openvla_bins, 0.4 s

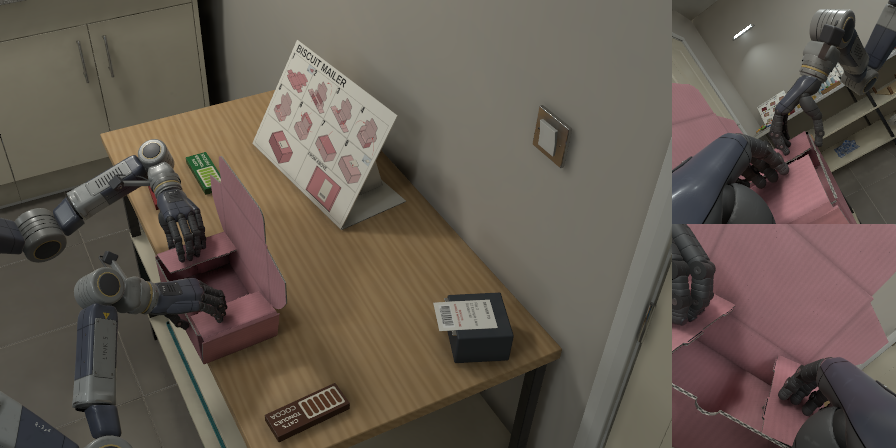R -269 180 1616, 25 63 74, 87 -48 12, 54, tips 16 17 124, 21 84 125, 4 88 126, -13 81 120, -28 82 109. L -329 63 1736, 17 98 10, -41 -2 91, 67, tips 17 -3 124, 21 -85 125, 4 -86 125, -12 -86 121, -28 -88 109. Base. Camera 2092, 0 -76 -65

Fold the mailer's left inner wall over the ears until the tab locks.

128 128 128 128 128 128 134 128 128 128 128 128 128 128 128 128 128 128 128 128 128 128 129 129 127 128 128 128 131 127 124 128 128 128 128 128 128 128 128 128 128 128 128 128 128 128 128
